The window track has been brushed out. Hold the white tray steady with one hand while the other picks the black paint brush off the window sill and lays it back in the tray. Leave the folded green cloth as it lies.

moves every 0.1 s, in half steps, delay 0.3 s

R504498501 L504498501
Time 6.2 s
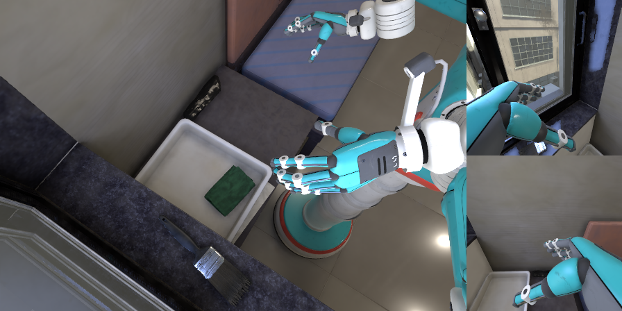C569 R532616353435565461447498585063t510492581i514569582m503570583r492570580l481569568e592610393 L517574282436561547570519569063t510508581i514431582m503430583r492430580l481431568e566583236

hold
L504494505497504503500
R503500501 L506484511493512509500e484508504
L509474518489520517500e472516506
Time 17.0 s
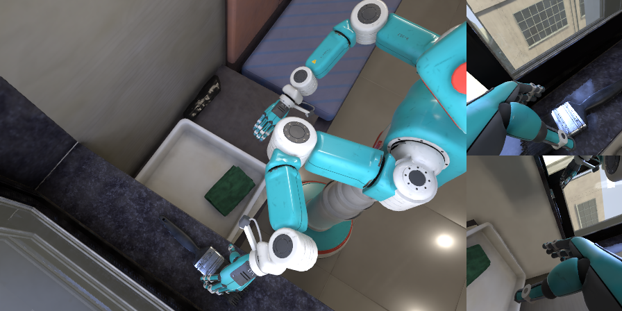C569 R524688340456587477452456424061t510496582i514567583m503566583r492567580l481566569e584643391 L493649254455586526564510576063t510508581i514431582m503430583r492430580l481431568e529634307

R504542499e494544502 Le497522497
R504540499e494542502 L503498501e497520497
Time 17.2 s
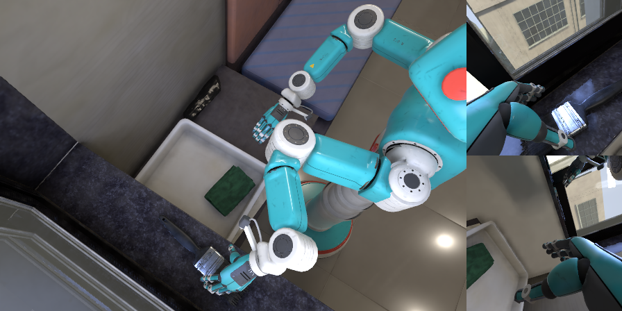C569 R523693340456587477452456424061t510496582i514567583m503566583r492567580l481566569e584647392 L493649254455586526564510576063t510508581i514431582m503430583r492430580l481431568e529636307

R503540501e494542502 Le497520497
R503540501e494542502 Le499520496
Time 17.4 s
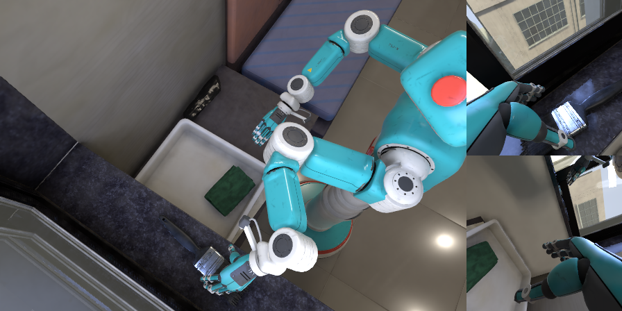C569 R524697340456587477452456424061t510496582i514567583m503566583r492567580l481566569e584652392 L493649254455586526564510576063t510508581i514431582m503430583r492430580l481431568e528638306

R504542501e494544502 Le498522494
R504540501e494542502 Le498522494
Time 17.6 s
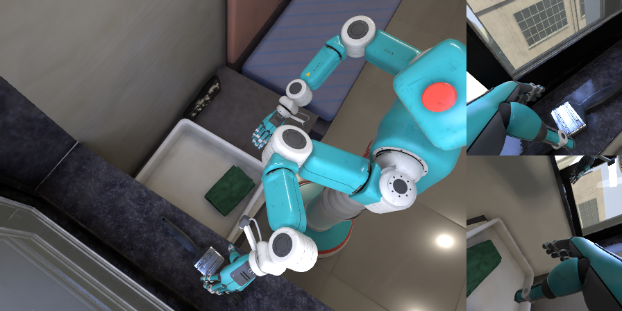C569 R523702340456587477452456424061t510496582i514567583m503566583r492567580l481566569e583657393 L493649254455586526564510576063t510508581i514431582m503430583r492430580l481431568e528640306

R502540499e494542502 Le498520494
R502538499e494542502 Le500520494
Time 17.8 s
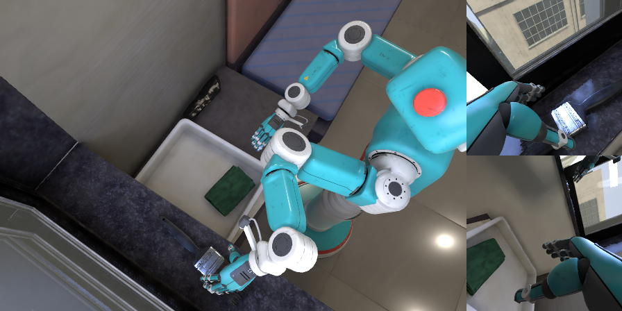C569 R524706340456587477452456424061t510496582i514567583m503566583r492567580l481566569e583661393 L493649254455586526564510576063t510508581i514431582m503430583r492430580l481431568e528642305

R504538501e495540504 Le500522494
R504536501e495540504 Le500522494
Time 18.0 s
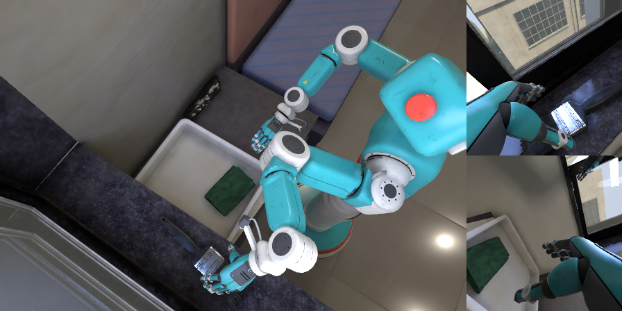C569 R523711340456587477452456424061t510496582i514567583m503566583r492567580l481566569e583666393 L493649254455586526564510576063t510508581i514431582m503430583r492430580l481431568e528644304

R503534501e495538504 Le502520493
R502532499e495536504 L503500501e502520493
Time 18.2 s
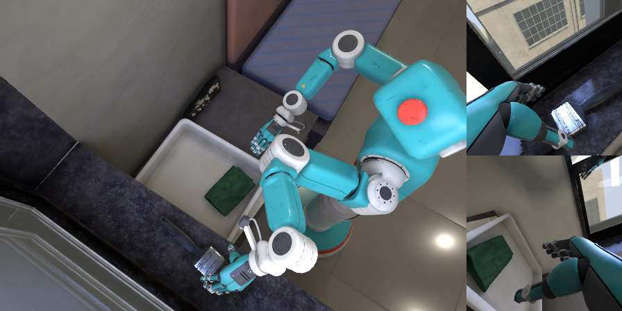C569 R524715340456587477452456424061t510496582i514567583m503566583r492567580l481566569e582670394 L493650254455586526564510576063t510508581i514431582m503430583r492430580l481431568e528645303

R502530499e495534504 Le502518493
R504526501e496532501 Le500516494
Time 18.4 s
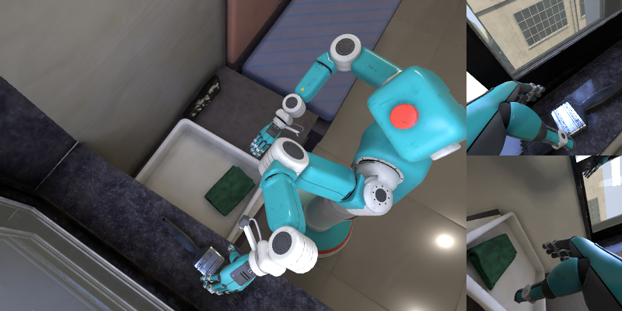C569 R524719340456587477452456424061t510496582i514567583m503566583r492567580l481566569e582674395 L493649254455586526564510576063t510508581i514431582m503430583r492430580l481431568e528647302

R504524501e498528501 Le501514496
R504524499e496528501 Le501512496
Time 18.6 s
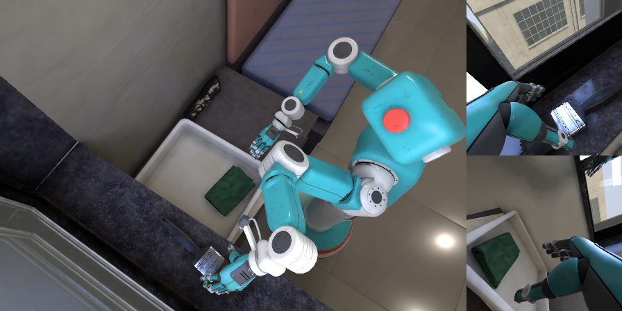C569 R523722340456587477452456424061t510496582i514567583m503566583r492567580l481566569e582678395 L493650254455586526564510576063t510508581i514431582m503430583r492430580l481431568e528649301

R502522499e496526501 Le501514496
R503518501e496520501 Le501512496
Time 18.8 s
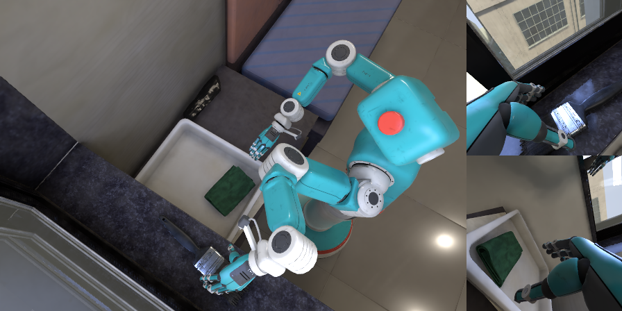C569 R524725340456587477452456424061t510496582i514567583m503566583r492567580l481566569e582680395 L493650254455586526564510576063t510508581i514431582m503430583r492430580l481431568e528650300

R503514501e498516501 L502500499
R504512499e497514499 Le500508500
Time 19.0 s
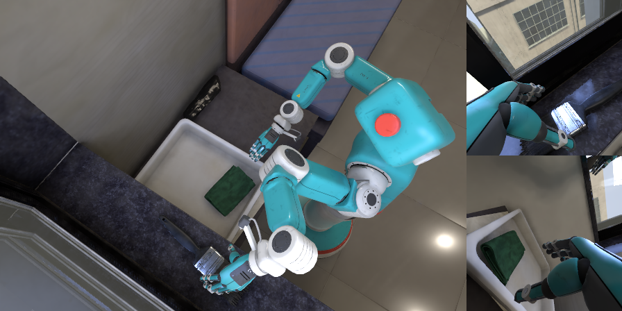C569 R524727340456587477452456424061t510496582i514567583m503566583r492567580l481566569e581683396 L493650254455586526564510576063t510508581i514431582m503430583r492430580l481431568e529651300

R504508499e495512498
R503506501e495508498
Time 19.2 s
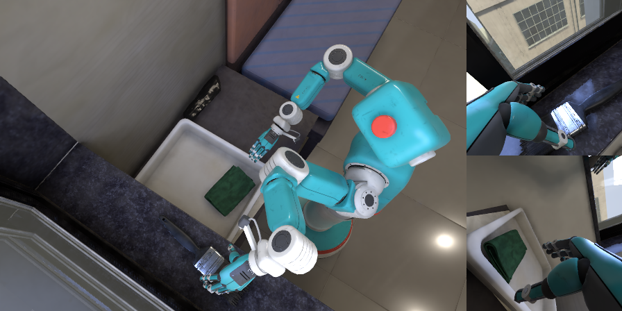C569 R524729340456587477452456424061t510496582i514567583m503566583r492567580l481566569e581685396 L493650254455586526564510576063t510508581i514431582m503430583r492430580l481431568e529652299

Re497506499
hold
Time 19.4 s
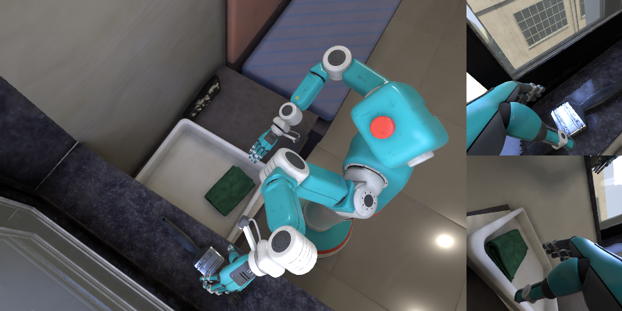C569 R524730340456587477452456424061t510496582i514567583m503566583r492567580l481566569e581686396 L493650254455586526564510576063t510508581i514431582m503430583r492430580l481431568e529652299

R504500499
hold
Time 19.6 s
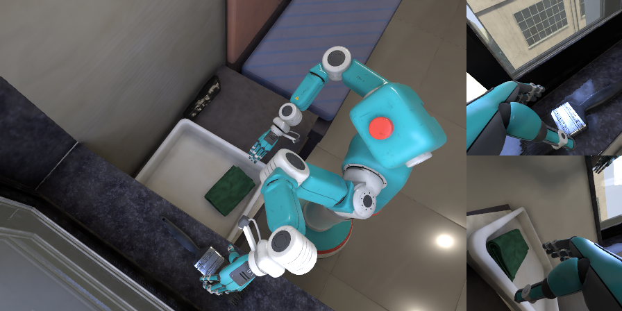C569 R523730340456587477452456424061t510496582i514567583m503566583r492567580l481566569e581687396 L493650254455586526564510576063t510508581i514431582m503430583r492430580l481431568e529652299

hold
hold
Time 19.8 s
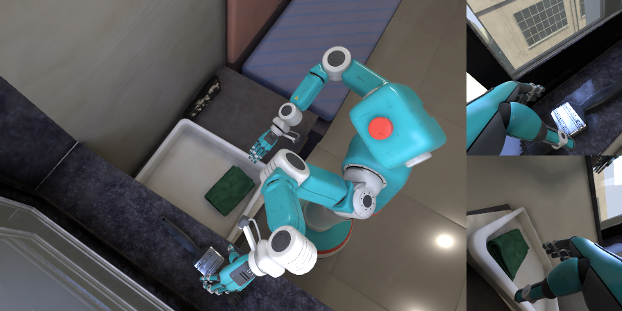C569 R524730340456587477452456424061t510496582i514567583m503566583r492567580l481566569e581687396 L493650254455586526564510576063t510508581i514431582m503430583r492430580l481431568e529652299

R498516501501500502500t500505500i500496500m500495500r500495500l500496502 L499504503
R492532501 L495512504499500498500
R487546498m500495500r500495500l500496502 L489522504
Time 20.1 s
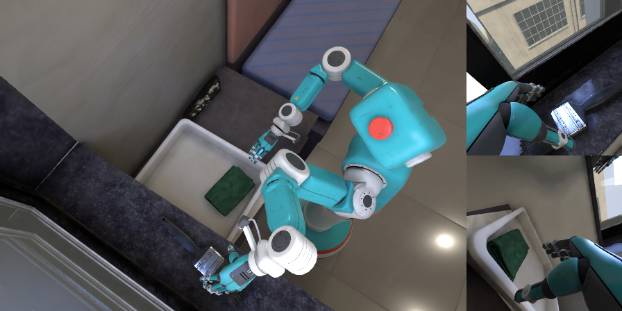C569 R524730340456587477452456424061t510496582i514567583m503566583r492567580l481566569e581687396 L493650254455586526564510576063t510508581i514431582m503430583r492430580l481431568e529653299

R486554497t500504500i500498499m500495500r500495500l500496502 L485530505499500496500
R490554495t500504500i500497500m500495500r500495500l500495501 L485534505
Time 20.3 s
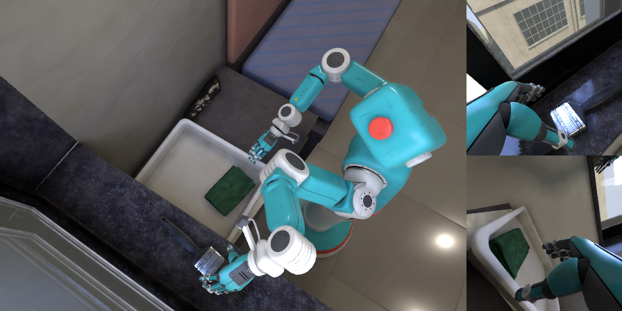C569 R522734340456587477453456424054t510499582i514563583m503563583r492563580l481563570e581690395 L493651254456586526564510576063t510508581i514431582m503430583r492430580l481431568e529653299

R492546496t500505500i500496500m500495500r500495500 L487534505499500498500
R496532495t500504500i500495500m500495500r500495500l500495500 L492532503
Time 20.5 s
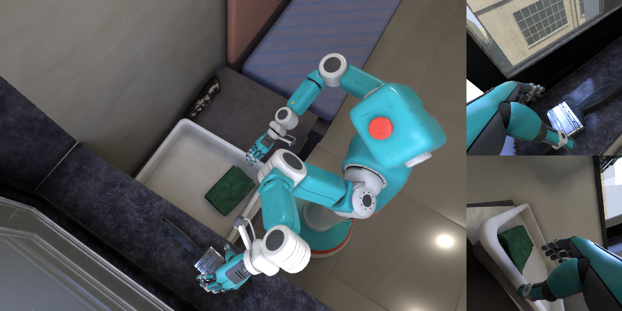C569 R521740339456587477453456424050t510501582i514562583m503560583r492561580l481561571e580695393 L491654255457587526564509576063t510508581i514431582m503430583r492430580l481431568e528656300

R501518496t500504500m500495500r500495500l500495500 L497528503
R502508499t500504500i500496500m500495500r500495500l500495500 L499524503
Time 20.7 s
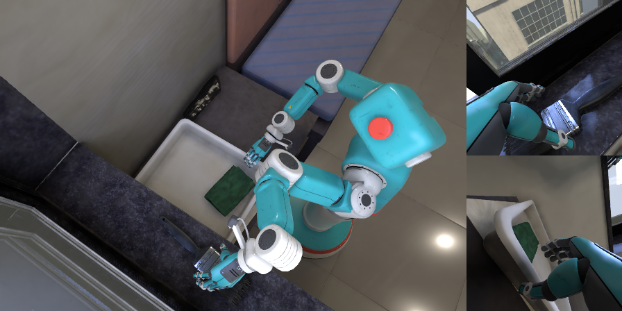C569 R519745339456587477453456424045t510504582i514560583m503557583r492558580l482557572e579699391 L489658255458587525564509576063t510508581i514431582m503430583r492430580l481431568e527658301

Rt500504500i500495500m500495500r500495500l500495500 L501518502500498500500
Rt500504500i500495500m500495500r500495500l500495500 L503512501
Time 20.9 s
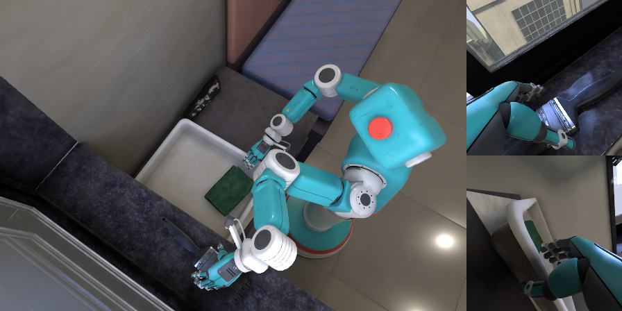C569 R519747338456587477453456424040t510506582i514557583m503554583r492555580l482555572e579701390 L488661255458587525564509576063t510508581i514431582m503430583r492430580l481431568e526660302

Rt500504500i500495500m500495500r500495500l500495500
R504498499t500504500i500495500m500495500r500495500l500495500 L504502499
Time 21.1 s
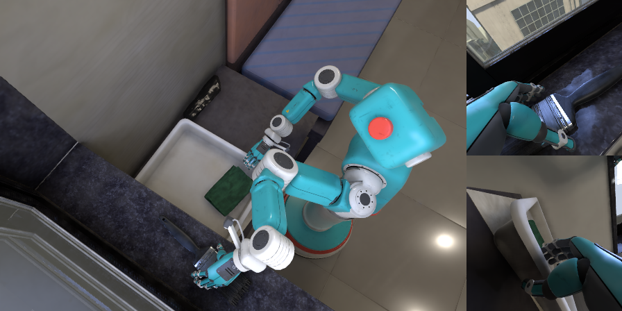C569 R519747338456587477453456424035t510508582i514555583m503551583r492552580l482552572e579701390 L488664256458587525564509577063t510508581i514431582m503430583r492430580l481431568e525662303

Rt500504500i500495500m500495500r500495500l500495500
Rt500505500i500495500m500495500r500495500l500495500
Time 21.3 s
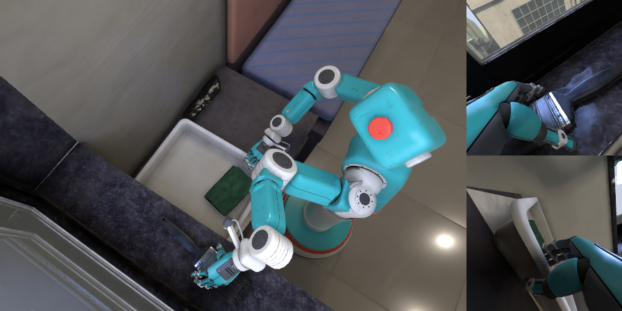C569 R519747339456587477453456424029t510510582i514551583m503548583r492549580l482549572e579701390 L488664256457587525563509577063t510508581i514431582m503430583r492430580l481431568e525662303

Rt500505500i500495500m500495500r500495500l500495500
Rt500505500i500495500m500495500r500495500l500495500
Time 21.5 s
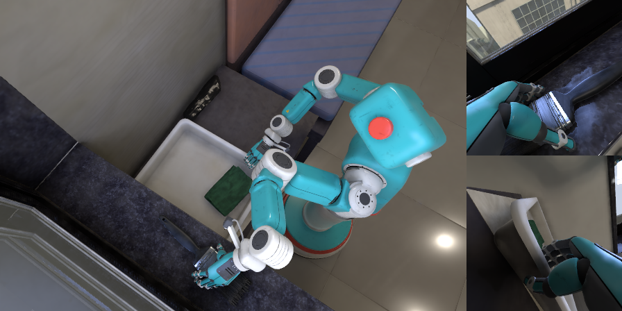C569 R519747338456587477453456424024t510513582i514548583m503545583r492546580l481546572e579701390 L488664255457587525563509577063t510508581i514431582m503430583r493430580l481431568e525663303

Rt500505500i500494500m500495500r500495500l500495500 Lr498500500
Rt500505500i500494500m500495500r500495500l500495500
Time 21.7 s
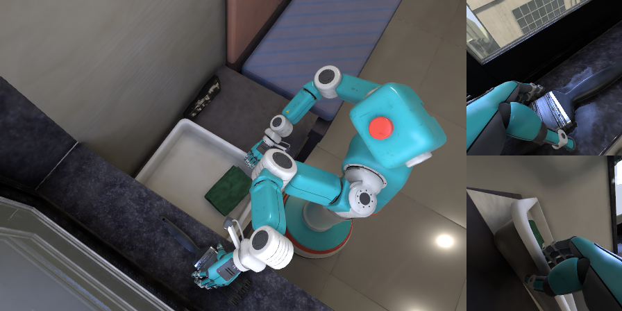C569 R519747338456587477453456424018t510515582i514545583m503542583r492543580l481543572e579701390 L488664255457587525563509577063t510508581i514431582m503430583r493430580l481431568e525663303

Rt500505500i500494500m500495500r500495500l500495500
Rt500506500i500494500m500494500r500495500l501495500
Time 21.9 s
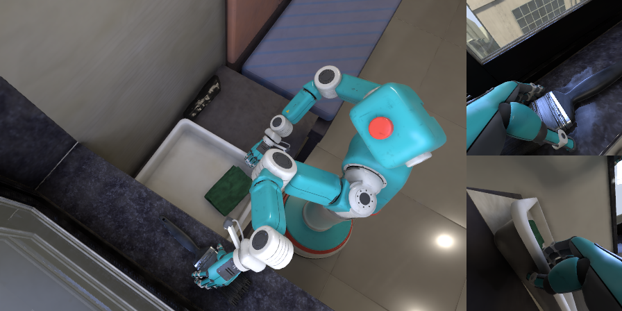C569 R519747338456587477453456424013t510518582i514542583m503539583r492540580l481540572e579701390 L488664255457587525563509577063t510508581i514431582m503430583r493430580l481431568e525663303

Ri500494500r500495500l501499500
Rt500504499i500497499m500499499r500494500l501498500 Lt500491501i500509501m500509500r499510500l500507504
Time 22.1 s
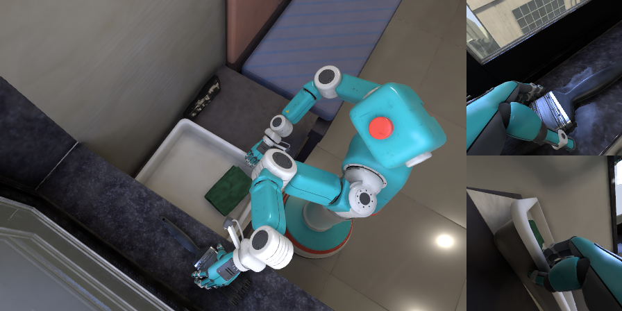C569 R519747338456587477453456424007t510521582i514539583m503536583r492537580l481537572e579701390 L488664255457587525563509577063t510508581i514431582m503430583r493430580l481431568e525663303

Rt501512496i500496498m500498498r500497499l501498499 Lt500488501i500512501m500512500r499513500l500509504
Rt502518492i499494496m500496497r501495498 Li500511500m500511500l500509504
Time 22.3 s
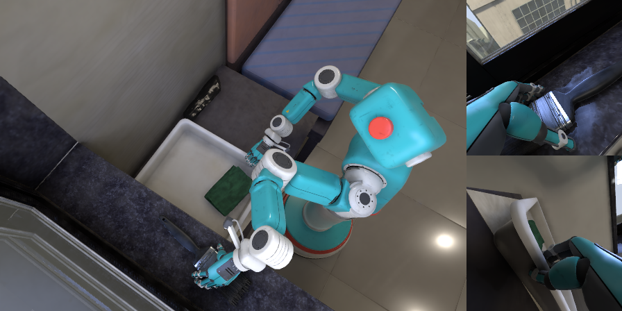C569 R519747338456587477453456424004t510521583i514536583m503534584r492535581l481536573e579701390 L488664255457587525563509577063t510508581i514431582m503430583r493430580l481431568e525663303

Rt502519491i499493496r501494497l501497499 Lt499490501i500502500m500499500r499507501l500503501
Rt502517493m501495497 Lt500480500i500506501m500499500
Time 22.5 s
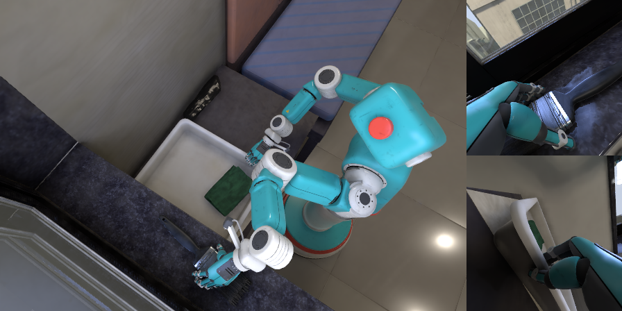C569 R519747338456587477453456424002t510522583i514534583m503534583r491535582l481536573e579701390 L488664255457587525563509577055t511503582i514438583m503437583r493434580l481436570e525662303

Rt502516493i500494497 Lt500471498i500511501m500502500r499504501
Lt500474498i500514501r499505501
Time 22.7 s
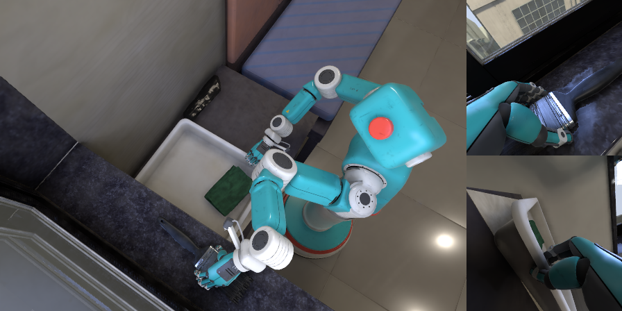C569 R519747338455587477453456424000t510524582i513533582m502534583r491535581l481537573e579701390 L488664255457587525563509577052t511502582i514440583m503440583r493436579l481439571e525662303

Rm500496498r502493497 Lt499475497i500518500m500507500r499507501l501505502
Ri500495498 L503498503i500518499
